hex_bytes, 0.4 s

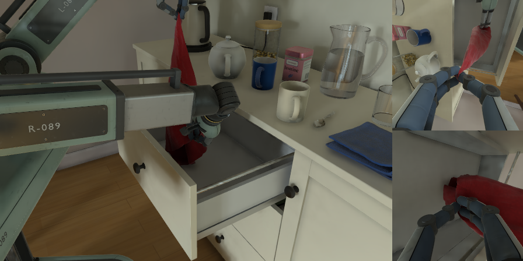R -1 470 789, -26 76 59, -53 -62 57, 0, tips 0 -4 146, 12 7 148, -12 11 146. L -51 139 900, 25 94 24, -82 34 -46, 0, tips 0 7 147, 12 -4 148, -12 -4 148. Camera 1225, 0 50 87, 100 0 0

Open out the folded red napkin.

800800800800800800DF28006E48128008ED81580088C803800800800800800800FFB800800800800800800800800800
